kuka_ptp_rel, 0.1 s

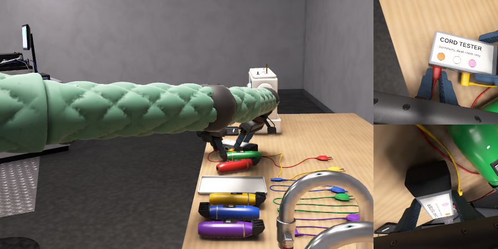R joints 84 15 -92 35 -61 75 -80, 1081 -110 797, -4 50 -86, -100 -7 0, 59. L joints 66 11 -65 69 35 -81 55, 1025 -38 778, 50 4 -86, 8 -100 0, 14. Torso joints 565. Camera -39 -889 1213, 70 67 -24, 68 -73 -4

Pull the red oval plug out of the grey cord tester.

R: PTP_REL {A1 0.00, A2 0.05, A3 0.00, A4 0.15, A5 -0.02, A6 -0.05, A7 0.08}
R: GRIP(49.6)
L: PTP_REL {A1 -0.08, A2 -0.01, A3 0.12, A4 0.13, A5 -0.05, A6 -0.39, A7 0.54}
L: GRIP(0.0)
